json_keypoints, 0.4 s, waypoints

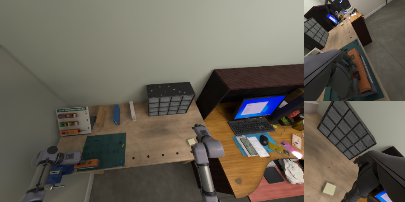R 446 -336 1107, 8 -22 -97, 100 -2 9, 96, tips 15 -12 123, 26 105 124, 5 106 125, -16 106 122, -40 102 103. L 379 494 965, -5 7 -100, -17 98 8, 8, tips 15 -29 108, 22 -59 108, 5 -45 63, -12 -43 56, -28 -40 51. Base. Camera 235 -7 1804, 61 -6 -79, -9 -100 0
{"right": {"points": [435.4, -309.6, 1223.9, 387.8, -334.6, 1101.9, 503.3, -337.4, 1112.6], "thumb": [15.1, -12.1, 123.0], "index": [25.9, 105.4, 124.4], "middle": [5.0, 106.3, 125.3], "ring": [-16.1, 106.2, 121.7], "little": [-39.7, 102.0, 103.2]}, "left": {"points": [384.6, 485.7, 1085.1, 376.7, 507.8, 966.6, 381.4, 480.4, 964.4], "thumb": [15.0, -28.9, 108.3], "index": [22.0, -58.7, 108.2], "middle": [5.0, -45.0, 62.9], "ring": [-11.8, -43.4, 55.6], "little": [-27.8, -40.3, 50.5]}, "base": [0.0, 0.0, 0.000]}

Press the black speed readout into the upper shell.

{"right": {"points": [435.0, -310.5, 1224.1, 387.3, -335.7, 1102.2, 502.8, -338.4, 1112.8], "thumb": [15.0, -12.0, 123.1], "ring": [-16.1, 106.2, 121.8]}, "left": {"points": [379.6, 482.7, 1073.9, 371.9, 500.4, 955.0, 375.3, 480.7, 953.5], "thumb": [17.9, -51.0, 98.3], "index": [20.5, -41.2, 98.7], "middle": [5.0, -45.0, 63.8], "ring": [-11.6, -42.1, 56.9], "little": [-27.6, -39.4, 51.4]}, "base": [-0.1, -0.1, 0.000]}
